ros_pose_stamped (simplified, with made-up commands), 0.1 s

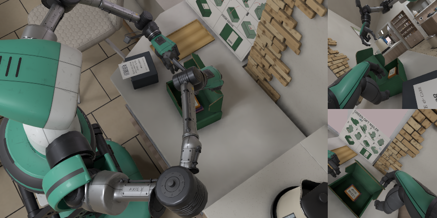R 533 -65 991, -4 5 -100, 98 17 -3, 45, tips 15 17 124, 24 77 125, 6 77 125, -10 40 66, -22 39 60. L 523 153 811, 9 -60 -79, -10 79 -61, 40, tips 15 -19 124, 24 -75 125, 7 -75 125, -10 -41 66, -22 -39 60. Base. Camera 186 -527 2041, 16 39 -90, 88 -48 -5
right_pose: {position: {x: 0.5334, y: -0.0652, z: 0.9914}, orientation: {x: -0.643, y: -0.766, z: -0.006, w: 0.030}}
right_gripper: {position: 0.0453}
right_thumb: {thumb_x: 0.0148, thumb_y: 0.0168, thumb_z: 0.1244}
right_index: {index_x: 0.0236, index_y: 0.0773, index_z: 0.1249}
right_middle: {middle_x: 0.0059, middle_y: 0.0769, middle_z: 0.1251}
right_ring: {ring_x: -0.0097, ring_y: 0.0403, ring_z: 0.0658}
right_little: {little_x: -0.0215, little_y: 0.0391, little_z: 0.0601}
left_pose: {position: {x: 0.5226, y: 0.1528, z: 0.8106}, orientation: {x: -0.059, y: 0.945, z: -0.321, w: 0.025}}
left_gripper: {position: 0.0404}
left_thumb: {thumb_x: 0.0151, thumb_y: -0.0191, thumb_z: 0.1241}
left_index: {index_x: 0.0237, index_y: -0.0745, index_z: 0.1253}
left_middle: {middle_x: 0.0065, middle_y: -0.0746, middle_z: 0.1249}
left_ring: {ring_x: -0.0097, ring_y: -0.0405, ring_z: 0.0662}
left_little: {little_x: -0.0216, little_y: -0.0387, little_z: 0.0599}
base: {forward: 0.0000, left: 0.0000, turn_left: 0.000}

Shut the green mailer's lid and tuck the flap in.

right_pose: {position: {x: 0.5604, y: -0.0441, z: 0.9894}, orientation: {x: -0.648, y: -0.761, z: 0.009, w: 0.028}}
right_gripper: {position: 0.0454}
right_thumb: {thumb_x: 0.0149, thumb_y: 0.0166, thumb_z: 0.1244}
right_middle: {middle_x: 0.0059, middle_y: 0.0769, middle_z: 0.1252}
right_ring: {ring_x: -0.0097, ring_y: 0.0403, ring_z: 0.0656}
right_little: {little_x: -0.0214, little_y: 0.0391, little_z: 0.0602}
left_pose: {position: {x: 0.5287, y: 0.1428, z: 0.7987}, orientation: {x: -0.062, y: 0.945, z: -0.322, w: 0.026}}
left_gripper: {position: 0.0405}
left_thumb: {thumb_x: 0.0151, thumb_y: -0.0194, thumb_z: 0.1242}
left_index: {index_x: 0.0233, index_y: -0.0745, index_z: 0.1253}
left_middle: {middle_x: 0.0065, middle_y: -0.0749, middle_z: 0.1250}
left_ring: {ring_x: -0.0097, ring_y: -0.0406, ring_z: 0.0665}
left_little: {little_x: -0.0212, little_y: -0.0384, little_z: 0.0593}
base: {forward: 0.0003, left: 0.0001, turn_left: 0.000}
